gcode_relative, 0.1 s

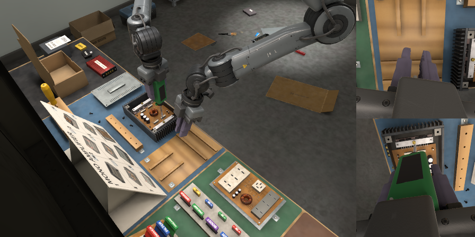R 249 54 195, 0 1 -100, 100 5 0, 46. L 276 209 133, 33 -7 -94, -20 -98 0, 17. Base. Camera 645 677 868, -40 -53 -75, -74 66 -7

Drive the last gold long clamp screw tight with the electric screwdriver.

T1 G91 G1 X-0.3 Y-9.8 Z0.2 A0.0 B0.0 C-0.5 S36.7
